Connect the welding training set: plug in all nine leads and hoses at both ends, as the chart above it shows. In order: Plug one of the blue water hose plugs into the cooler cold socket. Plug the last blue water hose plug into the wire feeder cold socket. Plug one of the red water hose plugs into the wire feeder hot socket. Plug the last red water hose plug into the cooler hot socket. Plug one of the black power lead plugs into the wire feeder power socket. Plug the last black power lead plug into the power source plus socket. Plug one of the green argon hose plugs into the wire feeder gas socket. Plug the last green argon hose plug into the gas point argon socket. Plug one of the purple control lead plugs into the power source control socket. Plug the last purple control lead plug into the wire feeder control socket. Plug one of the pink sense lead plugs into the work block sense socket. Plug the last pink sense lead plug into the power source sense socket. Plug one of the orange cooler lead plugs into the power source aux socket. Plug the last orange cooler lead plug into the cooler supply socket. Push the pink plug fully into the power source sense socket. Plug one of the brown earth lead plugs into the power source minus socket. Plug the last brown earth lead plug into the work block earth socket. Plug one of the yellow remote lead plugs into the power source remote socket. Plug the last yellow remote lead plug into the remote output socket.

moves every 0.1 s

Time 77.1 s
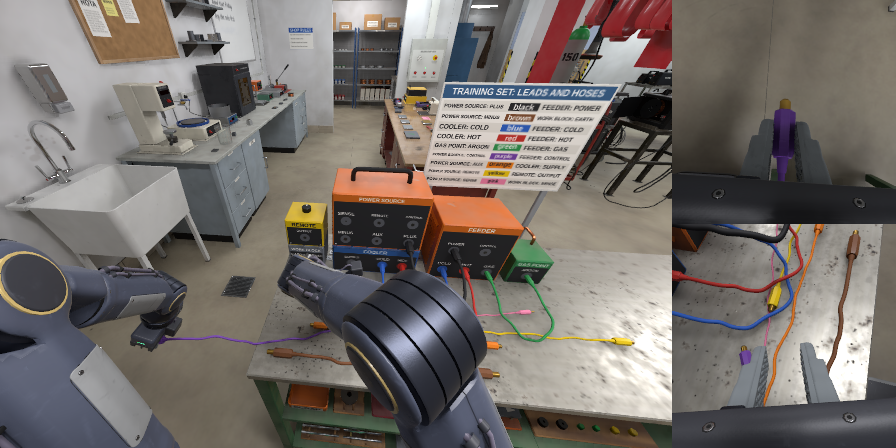C536 R520639347569571515522500402028e514554282 L383657338455589505511500599017e424546285

hold
hold
R501503503
R501509508
R502516515
R503522521
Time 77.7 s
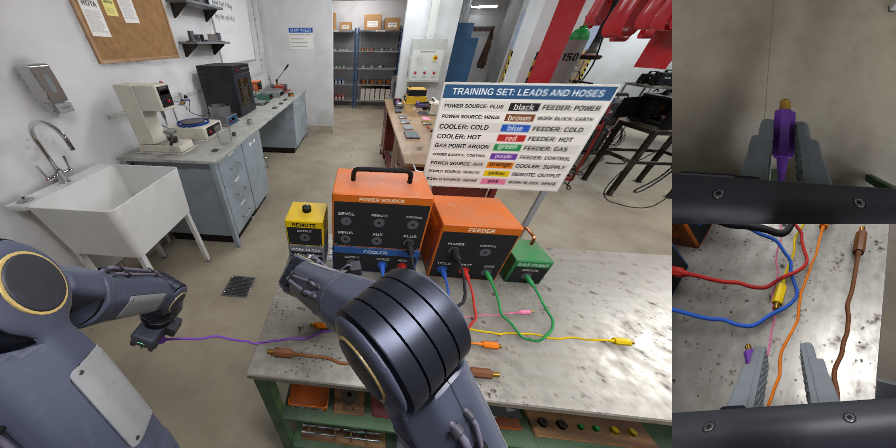C536 R520642351569571515522500402028e512557286 L383657338455589505511500599017e423546285

R503529529
R503532532
R503530530
R502526526501499500500
R502519518
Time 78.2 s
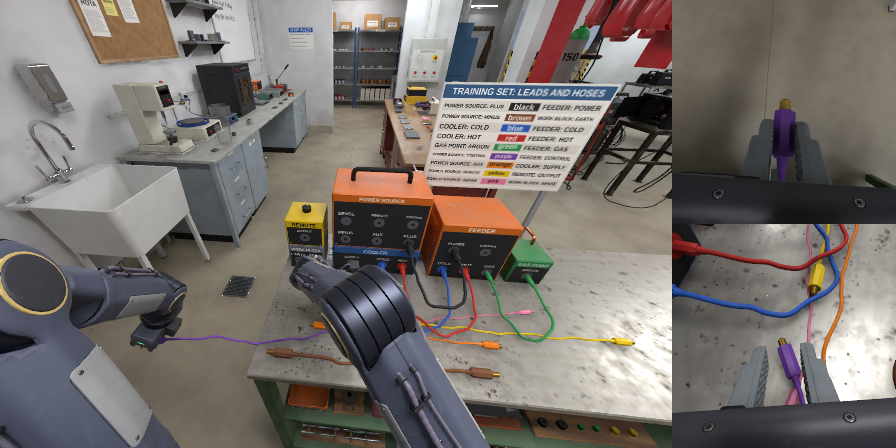C536 R521658366569571515522499402028e507570299 L383657338455589505511500599017e423546284

R502512511
R501505505
hold
hold
hold
hold
